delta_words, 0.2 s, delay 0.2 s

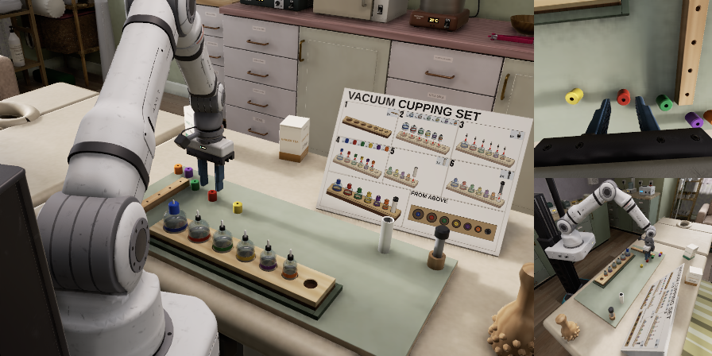R -132 633 1119, 0 100 0, -83 0 55, 37. Base. Camera 698, 0 48 88, 100 -1 0

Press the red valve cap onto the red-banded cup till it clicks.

R down 6 away 2 tipaway 0
